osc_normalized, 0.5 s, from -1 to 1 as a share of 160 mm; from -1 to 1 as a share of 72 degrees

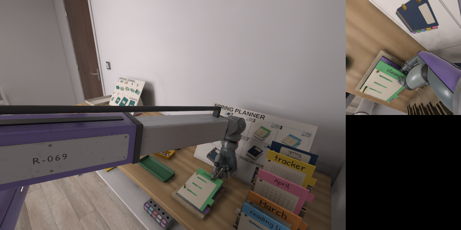R 707 38 42, -81 -25 -53, 53 7 -85, 3, tips 14 37 123, 24 56 121, 7 56 124, -8 29 64, -17 31 56. Base. Camera 321 -305 517, 46 80 -38, 87 -49 1

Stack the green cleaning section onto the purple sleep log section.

[0.000, 0.000, 0.000, 0.000, 0.000, 0.000, 0.68, 0.006, -0.044, -0.001, -0.002, 0.065, 0.010, 0.001, 0.040, -0.005, -0.005, 0.007, 0.040, -0.003, 0.000, 0.022, 0.000, 0.000, 0.000]
